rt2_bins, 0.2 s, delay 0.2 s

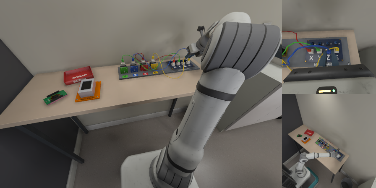R 603 -302 89, 60 2 -80, 8 -100 3, 13. Base. Head -10 45. Camera 3 135 400, 70 -13 -71, -18 -98 0

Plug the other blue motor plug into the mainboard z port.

0 130 129 124 128 128 128 255 128 128 128 128 128
